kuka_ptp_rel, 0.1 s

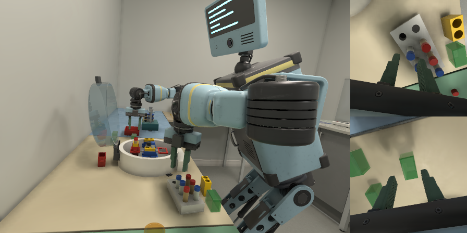R joints 112 34 -89 70 -94 86 116, 625 -259 89, 0 0 -100, -99 -17 0, 44. L joints 118 63 -97 134 85 -85 -45, 369 253 106, 0 0 -100, -89 45 0, 32. Torso joints 395. Base. Camera 415 819 366, -3 -99 -17, -99 1 10

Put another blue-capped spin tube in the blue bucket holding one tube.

; hold
